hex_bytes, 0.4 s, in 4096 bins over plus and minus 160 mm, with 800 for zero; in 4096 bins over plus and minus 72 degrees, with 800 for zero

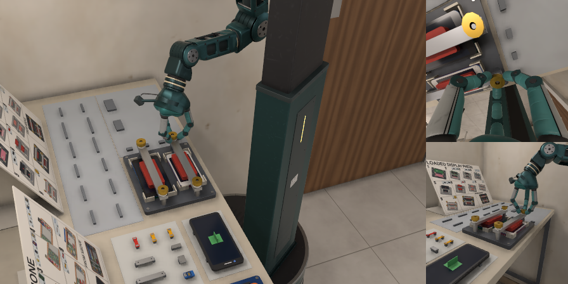R -86 966 1211, 0 100 -1, 47 0 88, 24, tips 0 -20 152, 19 11 153, -16 9 152. Base. Camera 1030, 2 63 77, 100 -3 0

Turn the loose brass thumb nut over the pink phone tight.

800800800800800800BE280077C80684182F80578B84A808800800800
